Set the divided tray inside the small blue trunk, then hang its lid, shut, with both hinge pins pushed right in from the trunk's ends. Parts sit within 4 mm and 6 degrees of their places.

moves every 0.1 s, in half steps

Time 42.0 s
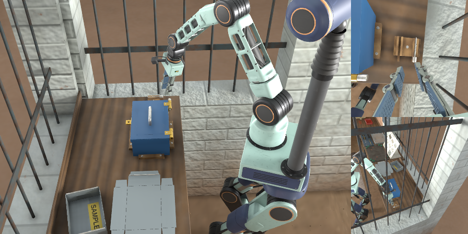C542 R485775605480597514463480590030e541650546

R495510514502534504500
R496510512502532504500
R498510509501530506500
R498510509499526504500
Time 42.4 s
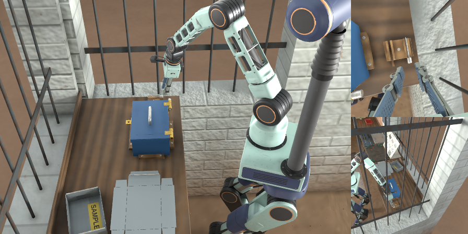C542 R484778608481596519489478597030e537651544

R499508504500518503500
R498504503502510501500
R498502499500504500500
R500500500500502500500
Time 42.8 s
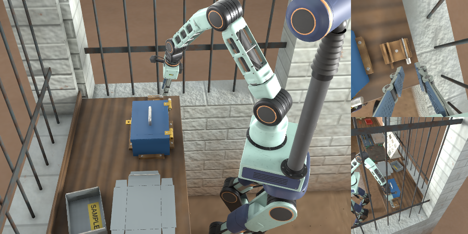C542 R483779608481596521497478598030e535652543

R502500501
hold
hold
R499508502
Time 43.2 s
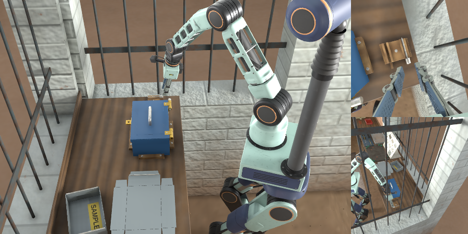C542 R483779609481596521497478598030e535652543

R498516503
R495526506
R492534507
R492536507
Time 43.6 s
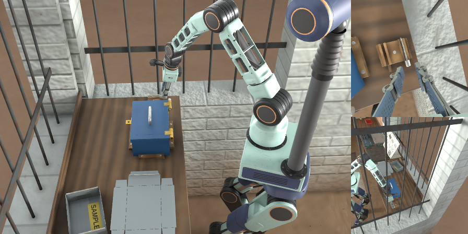C542 R482785610482596521497478598030e533655546

R495532504
R496522505
R498514503
R499506502
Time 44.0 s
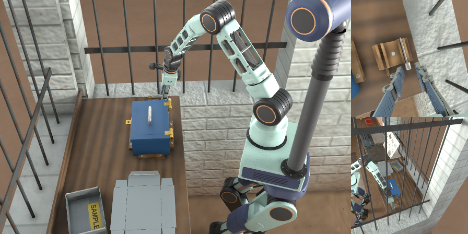C542 R481789611482596521497478598030e530658549

hold
R500500500500500500470
hold
hold
hold
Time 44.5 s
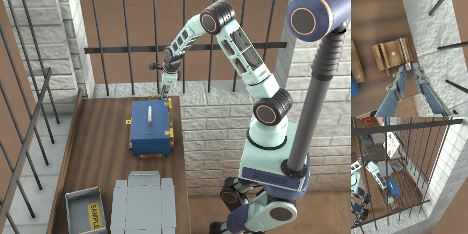C542 R481789611482596521497478598013e530658549

hold
hold
hold
hold
R501488498e498494489
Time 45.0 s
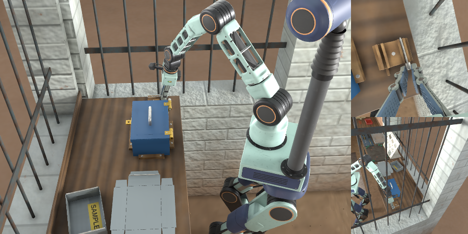C542 R481789611482596521497478598012e530658549

R501474496499504502500
R501452486498510503500
R502434474498518503500
R504424458495526504500
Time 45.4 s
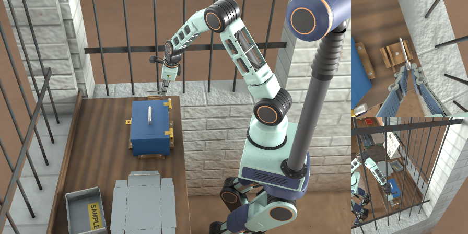C542 R482778606481596521507480598012e533653542

R503422442494530505500
R507428428491534506500
R510438417491536506500
R508450410491536506500
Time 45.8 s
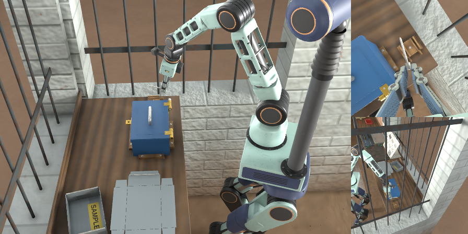C542 R483763590481596520533487594012e541643527

R508460406492536507500
R509468402492536507500
R510472397491536506500
R510480397491536506500
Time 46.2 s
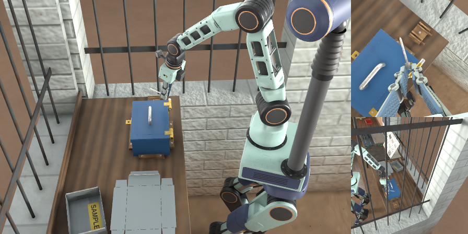C542 R485756568482596519558495582012e553637515

R510484394491536506500
R508490396491536506500
R510494394491538506500
R510498394491538506500
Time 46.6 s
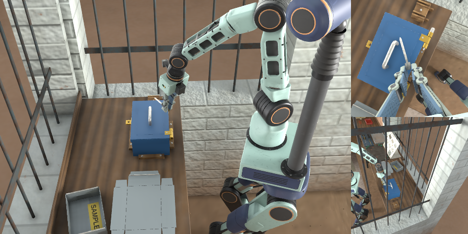C542 R488754545483597519577501563012e565634511

R511502393491538508500
R510508394491536508500
R510512397490536507500
R511520396489538504500
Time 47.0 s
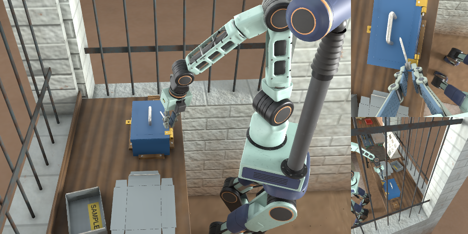C542 R490756523483597518591509539012e570633510

R512528398491538506500
R510538410491536506500
R509546422490534507500
R507548445491528506500
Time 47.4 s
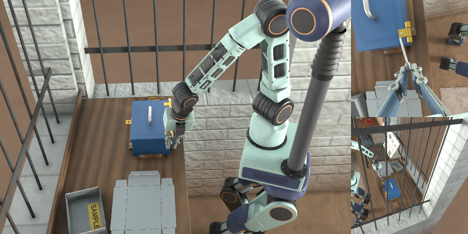C542 R492764506483597518598514517012e565634504

R505546466493522502500
R504534485496514502500
R501520496498508503500
R500508500499504502500
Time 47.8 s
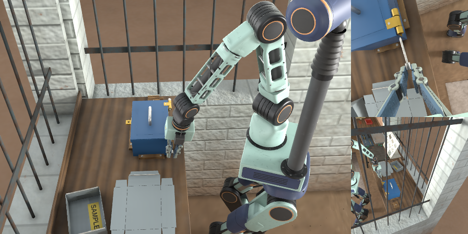C542 R493771501483597516599516504012e559636499

hold
hold
hold
hold
R501500506
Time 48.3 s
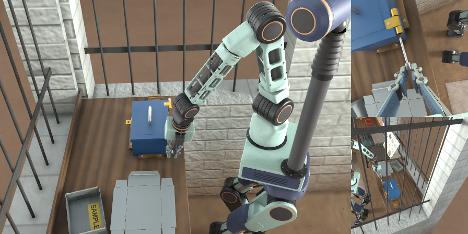C542 R492772501483597517599516504012e559636498

R501500508
R503502510
R503502510
R502502511
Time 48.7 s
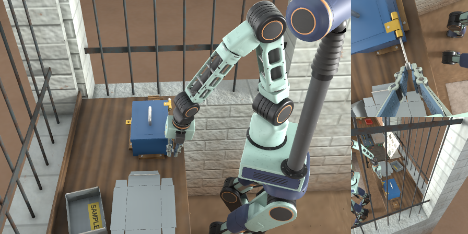C542 R493772503483597516599516504012e559636499

R500500513
R499500512
R499500512
R499500512
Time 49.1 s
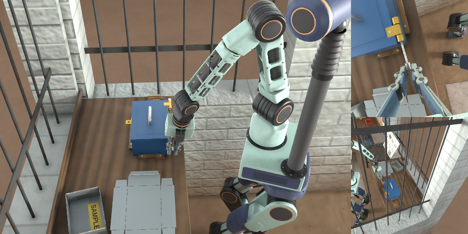C542 R493772506483597517599516504012e559636500

R499500512
R500500510
R500500510
R499500512
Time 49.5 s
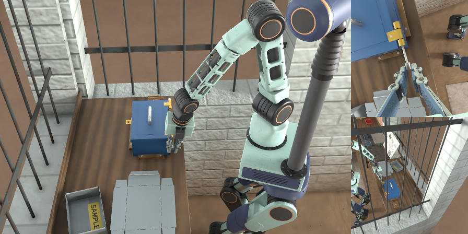C542 R493772508483597517599516504012e559636501

R499500512
R499500512
R499500512
R500500510
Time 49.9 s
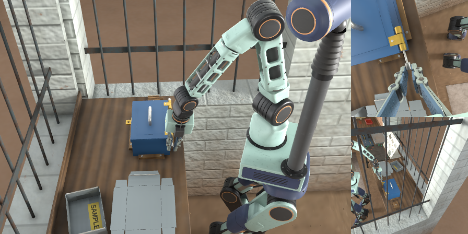C542 R493772511483597516599516504012e559636501

R500500510
R499498512
R500498513
R499500512
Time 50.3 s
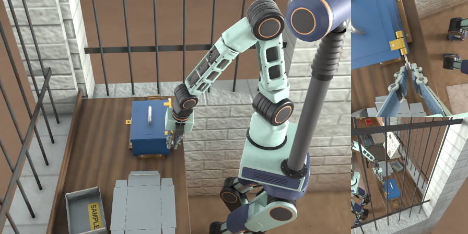C542 R493772513483597516599516504012e559636502

R499500512
R499500512
R500500513
R500500513
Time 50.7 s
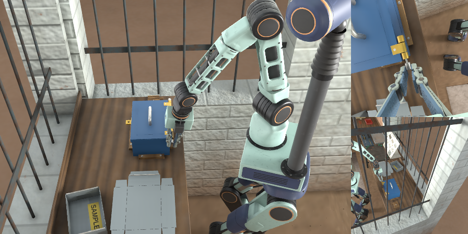C542 R492772516483597516599516504012e559636503

R500500510
R500500510
R499500512
R500500510
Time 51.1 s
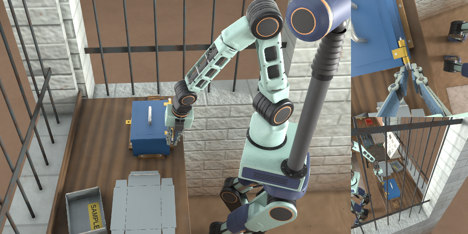C542 R492772518483597516599516504012e559636503

R500500507
R500500507
hold
hold
R500500500500500500500
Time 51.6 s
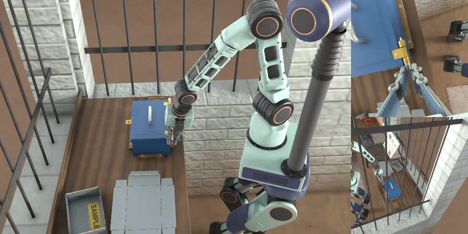C542 R492772518483597516599516504012e559636504

hold
hold
hold
R499500502500500500518
hold
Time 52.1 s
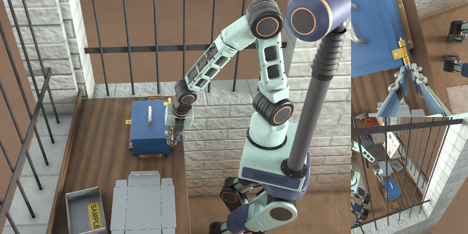C542 R492772518483597516599516504012e559636504

hold
hold
hold
R501496498
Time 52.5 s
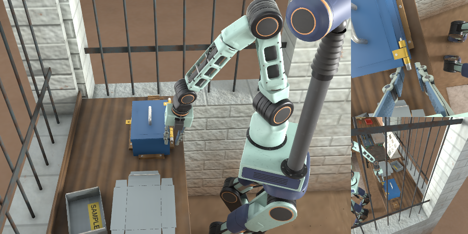C542 R492772519483597516599516504030e559636504

R501492496
R500482490
R499472482500500500508
R495458476
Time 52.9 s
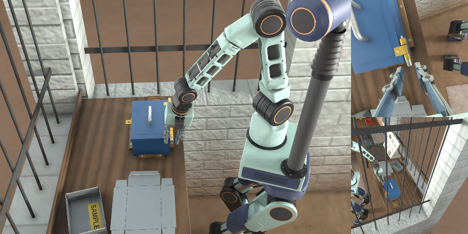C542 R492768516483597516599516504030e562635505

R492444474500500500519
R489432474
R487426478500500500510
R486432482
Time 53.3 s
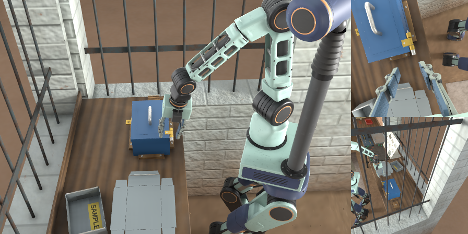C542 R490756512483597516599517504051e571633509

R486442485500500500506
R488458489
R495474494
R497486498
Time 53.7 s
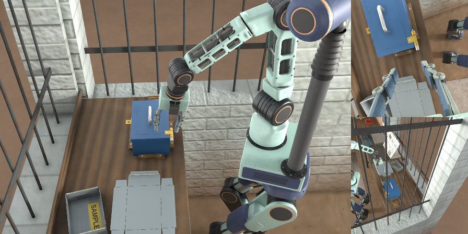C542 R488744509483597516599517504061e575633511

hold
hold
hold
hold
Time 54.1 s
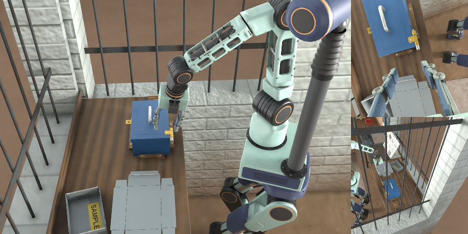C542 R488743509483597516599517504061e575633511

hold
hold
hold
hold
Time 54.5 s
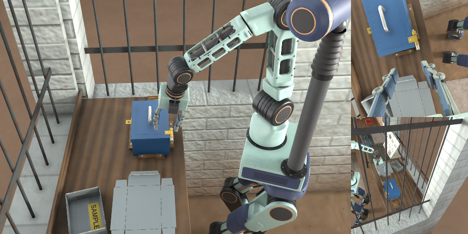C542 R488743509483597516599517504061e575633511

hold
hold
hold
hold
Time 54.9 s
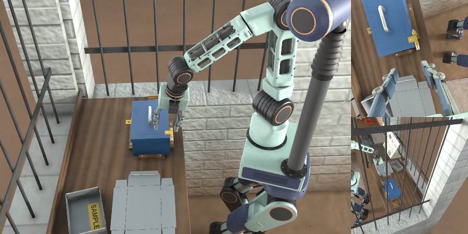C542 R488743509483597516599517504061e575633511

done
